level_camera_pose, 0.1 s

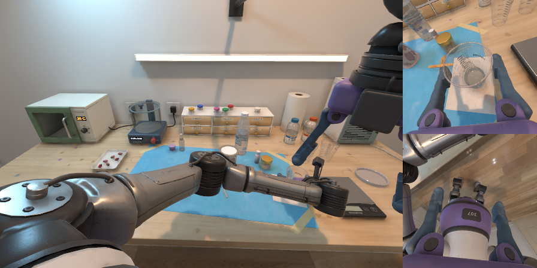R 195 165 185, 0 100 0, 69 0 -73, 100. L 343 461 495, 9 49 87, 100 0 -10, 84. Camera 519, 0 48 88, 100 0 0
R549541296500600500569500427100 L586615374509549587600500490084

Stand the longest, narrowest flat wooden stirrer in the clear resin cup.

L585615371508552585600500490084
